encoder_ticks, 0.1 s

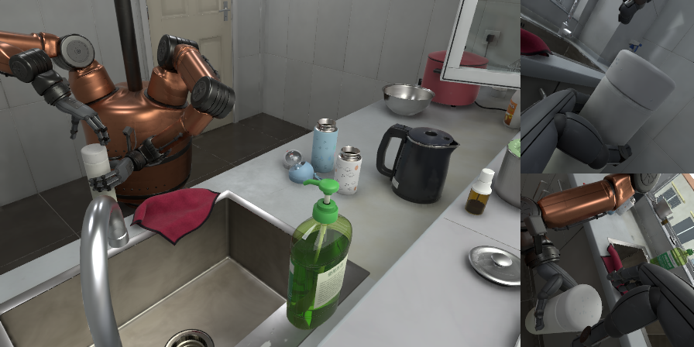R joints 44 59 75 124 107 -44 172, 392 -11 140, 1 1 -100, 21 98 1, 81, tips 13 -10 103, 18 89 104, 3 90 105, -11 90 102. L joints 29 83 15 131 -45 -86 34, 396 -25 22, 37 -92 -10, -93 -37 1, 43, tips 12 -12 104, 17 -67 104, 3 -68 105, -10 -70 102. Torso joints 140. Camera 1316 421 575, -86 2 -50, 2 100 2
2553,2725,2901,3454,3266,1551,4007,81,13,-10,103,18,89,104,3,90,105,-11,90,102,2375,2997,2215,3535,1538,1065,2434,43,12,-12,104,17,-67,104,3,-68,105,-10,-70,102,140

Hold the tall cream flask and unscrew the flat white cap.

2554,2724,2901,3455,3265,1552,4006,81,13,-10,103,18,89,104,3,90,105,-11,90,102,2374,2996,2216,3536,1540,1065,2434,29,15,-51,91,17,-43,99,3,-54,101,-10,-63,101,140
